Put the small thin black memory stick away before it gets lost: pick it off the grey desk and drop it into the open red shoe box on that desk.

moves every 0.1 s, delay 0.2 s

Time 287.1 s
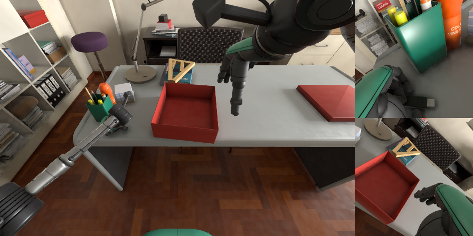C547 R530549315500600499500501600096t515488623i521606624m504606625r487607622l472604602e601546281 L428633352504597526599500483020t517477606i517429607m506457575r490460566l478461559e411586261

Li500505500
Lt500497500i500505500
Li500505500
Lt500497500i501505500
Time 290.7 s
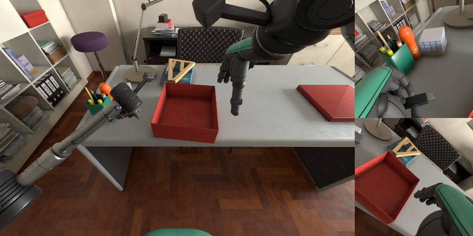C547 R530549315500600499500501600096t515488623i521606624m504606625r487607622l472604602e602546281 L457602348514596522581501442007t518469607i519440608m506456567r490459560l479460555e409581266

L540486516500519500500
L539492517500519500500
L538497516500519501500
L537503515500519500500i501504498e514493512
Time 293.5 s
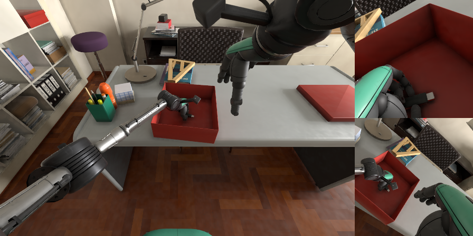C547 R530549315500600499500501600096t515488623i521606624m504606625r487607622l472604602e602546281 L511632373525597496483500401009t517470607i518438609m506456566r490458559l479459553e444576284

Lt500502500i499496500m500501503r500500502l500500502
Lt500500499m500501505r500500503l500501504
Lm500500506r500500504
L500498500t500501499i500497499m500500505r499500503l500500503
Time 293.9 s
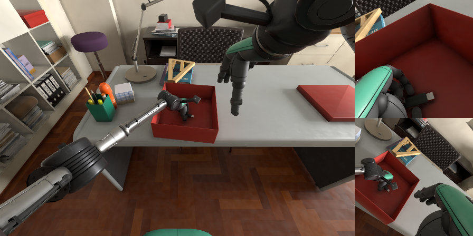C547 R530549315500600499500501600096t515488623i521606624m504606625r487607622l472604602e602546281 L511632373525597496483500401014t518474607i517434608m506457568r490458560l478459555e444576284

L500488500t499506500i499494499m500500504l500500502e494495503
L499475499r500500502
L498463498
L497454497l500500501
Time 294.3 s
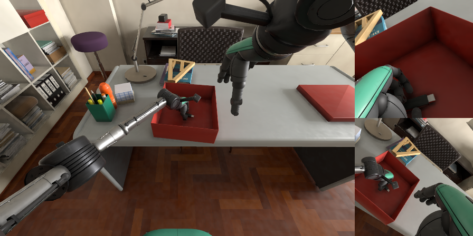C547 R530549315500600499500501600096t515488623i521606624m504606625r487607622l472604602e601546281 L510627373525597496484501401020t517478607i517429607m506457574r490458563l478460558e441574284

L495451495r500501501
L493452494
L493459494r500501501l501501501
L492466494r500501501
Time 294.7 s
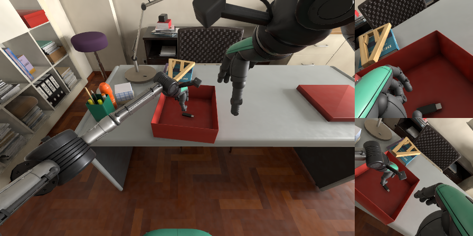C547 R530549315500600499500501600096t515488623i521606624m504606625r487607622l472604602e602546281 L509607371526597497484501401022t517479607i517427607m506457574r490459565l478460559e436571286

L493474494
L494481496
L497490497e495494502
hold
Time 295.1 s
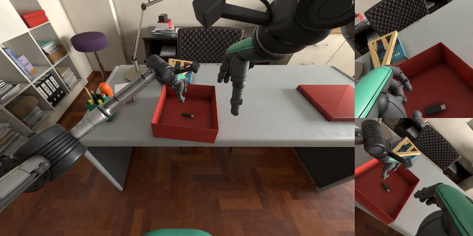C547 R530549315500600499500501600096t515488623i521606624m504606625r487607622l472604602e602546281 L506596369526597496484501401022t517479607i517427607m506457574r490460566l479461560e432568287

hold
hold
hold
hold
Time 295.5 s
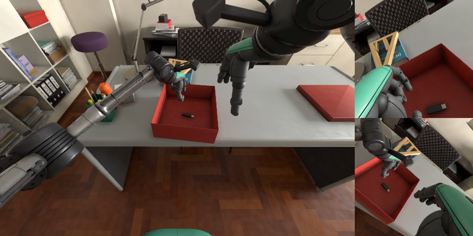C547 R530550315500600499500501600096t515488623i521606624m504606625r487607622l472604602e602546281 L506595369525597496483500401022t517479607i517427607m506457574r490460566l479461560e432567287

hold
hold
hold
hold
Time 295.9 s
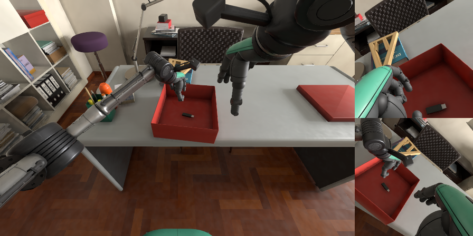C547 R530550315500600499500501600096t515488623i521606624m504606625r487607622l472604602e602546281 L506595369526597496483500401022t517479607i517427607m506457574r490460566l479461560e432567287

hold
hold
hold
hold
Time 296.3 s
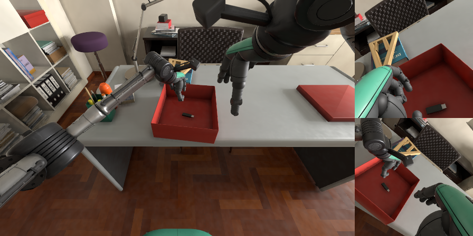C547 R530550315500600499500501600096t515488623i521606624m504606625r487607622l472604602e602546281 L506595369526597496483500401022t517479607i517427607m506457574r490460566l479461560e432567287

done
